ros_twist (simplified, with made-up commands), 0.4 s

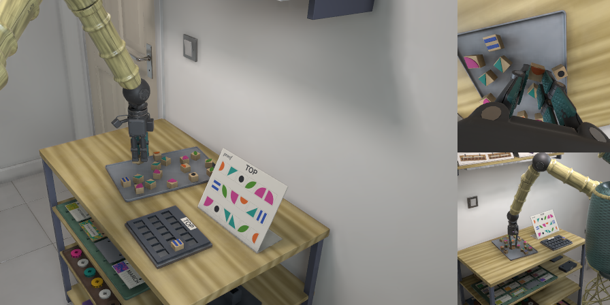R 758 -185 73, 1 0 -100, 92 39 1, 25. Base. Camera -412 -933 825, 83 30 -47, 36 -93 4

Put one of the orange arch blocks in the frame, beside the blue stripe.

twist: {linear: {x: -0.066, y: -0.073, z: 0.040}, angular: {x: 0.01, y: 0.02, z: -0.96}}
gripper: {position: 0.015}
cmd_vel: {linear: {x: 0.000, y: 0.000}, angular: {z: 0.000}}
